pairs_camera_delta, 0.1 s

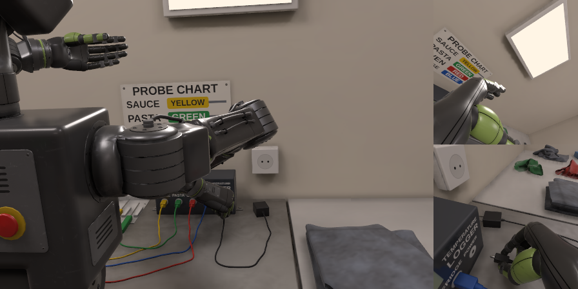R 18 199 1203, 11 70 71, 99 -1 -14, 1, tips 13 38 123, 16 61 126, 7 46 63, -10 43 56, -22 42 50. L -228 -230 897, 99 -12 -9, -7 16 -98, 96, tips 15 12 123, 21 -106 124, 4 -106 125, -13 -107 122, -28 -104 102. Base. Camera 1325, -5 -97 -25

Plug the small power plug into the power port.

R: position x=+2 y=+12 z=-2 rotation rx=+0.0 ry=+0.0 rz=+0.0 grip=-1 thumb thumb_x=+2 thumb_y=+11 thumb_z=-4 index index_x=+1 index_y=-12 index_z=-4 middle middle_x=+0 middle_y=+0 middle_z=+0 ring ring_x=+0 ring_y=+0 ring_z=+0 little little_x=+1 little_y=-1 little_z=+1 | L: position x=+0 y=+0 z=+0 rotation rx=+0.1 ry=+0.0 rz=-0.1 | base forward=+0 left=+0 turn_left=+0.0
